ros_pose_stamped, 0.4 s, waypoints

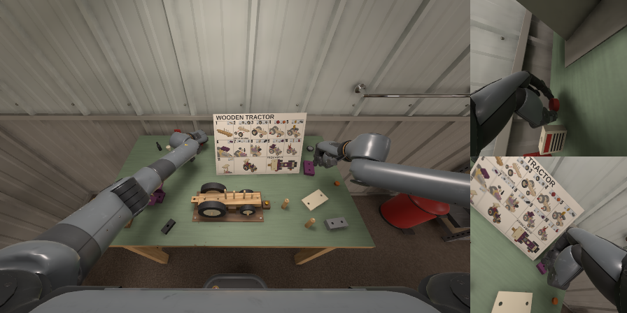R 522 -322 1013, 0 -1 -100, 99 17 0, 0, tips 23 44 80, 24 48 124, 6 44 75, -13 40 67. L 784 199 863, 49 26 -83, -62 78 -12, 11, tips 16 -27 123, 25 -66 125, 6 -44 64, -13 -41 57. Base. Head 0 50. Camera 127 0 1526, 64 0 -77, 0 -100 0
right_pose: {position: {x: 0.5224, y: -0.3221, z: 1.0130}, orientation: {x: 0.643, y: 0.766, z: -0.001, w: 0.003}}
right_gripper: {position: 0.0000}
right_thumb: {thumb_x: 0.0233, thumb_y: 0.0439, thumb_z: 0.0805}
right_index: {index_x: 0.0235, index_y: 0.0475, index_z: 0.1240}
right_middle: {middle_x: 0.0056, middle_y: 0.0435, middle_z: 0.0750}
right_ring: {ring_x: -0.0131, ring_y: 0.0403, ring_z: 0.0665}
left_pose: {position: {x: 0.7839, y: 0.1994, z: 0.8635}, orientation: {x: -0.332, y: 0.897, z: 0.038, w: 0.290}}
left_gripper: {position: 0.0114}
left_thumb: {thumb_x: 0.0163, thumb_y: -0.0275, thumb_z: 0.1231}
left_index: {index_x: 0.0253, index_y: -0.0662, index_z: 0.1246}
left_middle: {middle_x: 0.0056, middle_y: -0.0445, middle_z: 0.0639}
left_ring: {ring_x: -0.0134, ring_y: -0.0414, ring_z: 0.0571}
base: {forward: 0.0000, left: 0.0000, turn_left: 0.000}
head: {pan: 0.002, tilt: 0.873}

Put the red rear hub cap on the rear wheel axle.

right_pose: {position: {x: 0.5225, y: -0.3222, z: 1.0128}, orientation: {x: 0.643, y: 0.766, z: -0.001, w: 0.003}}
right_thumb: {thumb_x: 0.0238, thumb_y: 0.0441, thumb_z: 0.0801}
right_index: {index_x: 0.0236, index_y: 0.0472, index_z: 0.1242}
right_middle: {middle_x: 0.0056, middle_y: 0.0433, middle_z: 0.0752}
right_ring: {ring_x: -0.0130, ring_y: 0.0405, ring_z: 0.0669}
left_pose: {position: {x: 0.7844, y: 0.1988, z: 0.8671}, orientation: {x: -0.332, y: 0.897, z: 0.038, w: 0.291}}
left_gripper: {position: 0.0000}
left_thumb: {thumb_x: 0.0179, thumb_y: -0.0334, thumb_z: 0.1219}
left_index: {index_x: 0.0242, index_y: -0.0603, index_z: 0.1231}
left_middle: {middle_x: 0.0056, middle_y: -0.0449, middle_z: 0.0638}
left_ring: {ring_x: -0.0133, ring_y: -0.0414, ring_z: 0.0569}
base: {forward: 0.0001, left: 0.0000, turn_left: 0.000}
